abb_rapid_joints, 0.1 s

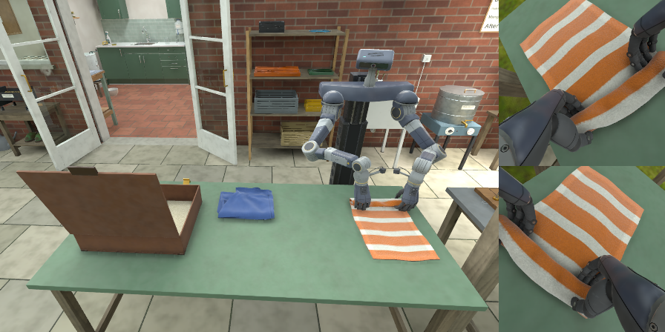R joints 26 61 -71 72 59 -86 37, 521 -93 832, -51 11 -85, 86 11 -50, 35, tips 15 22 124, 21 72 125, 4 72 125, -12 72 122, -27 74 109. L joints 24 58 -66 71 55 -89 34, 522 88 831, -51 -9 -85, -86 13 50, 35, tips 15 -22 124, 21 -72 125, 4 -72 125, -12 -72 122, -28 -75 109. Torso joints 549. Base. Camera 1671 -611 1744, -85 -5 -52, -5 100 -2
T_ROB_R: MoveAbsJ [26.0,60.9,-70.8,71.7,59.1,-86.3,36.6], vmax, fine, tool0;
T_ROB_R: g_MoveTo 35.4;
T_ROB_R: Set_thumb [15.3,21.6,124.2];
T_ROB_R: Set_index [20.9,72.0,125.5];
T_ROB_R: Set_middle [4.3,71.8,125.0];
T_ROB_R: Set_ring [-12.4,72.2,121.8];
T_ROB_R: Set_little [-27.2,74.4,109.2];
T_ROB_L: MoveAbsJ [23.5,58.4,-65.8,70.5,55.2,-88.6,34.0], vmax, fine, tool0;
T_ROB_L: g_MoveTo 35.3;
T_ROB_L: Set_thumb [15.0,-21.6,124.5];
T_ROB_L: Set_index [20.8,-71.6,125.1];
T_ROB_L: Set_middle [4.2,-72.0,125.0];
T_ROB_L: Set_ring [-12.3,-72.0,121.7];
T_ROB_L: Set_little [-27.8,-74.8,109.4];
Set_torso [548.7];
Set_base [0.0,0.0,0.0];

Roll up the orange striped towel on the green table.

T_ROB_R: MoveAbsJ [27.9,59.9,-71.5,74.8,57.4,-85.3,37.3], vmax, fine, tool0;
T_ROB_R: g_MoveTo 39.8;
T_ROB_R: Set_thumb [15.3,17.6,124.2];
T_ROB_R: Set_index [20.9,76.0,125.5];
T_ROB_R: Set_middle [4.3,75.8,125.0];
T_ROB_R: Set_ring [-12.4,76.2,121.8];
T_ROB_R: Set_little [-27.2,78.4,109.2];
T_ROB_L: MoveAbsJ [23.5,58.4,-65.8,70.6,55.1,-88.6,34.1], vmax, fine, tool0;
T_ROB_L: Set_thumb [15.2,-21.4,124.5];
T_ROB_L: Set_index [20.8,-72.1,125.5];
T_ROB_L: Set_middle [4.2,-72.0,124.7];
T_ROB_L: Set_ring [-12.3,-72.6,121.7];
T_ROB_L: Set_little [-27.7,-74.4,109.4];
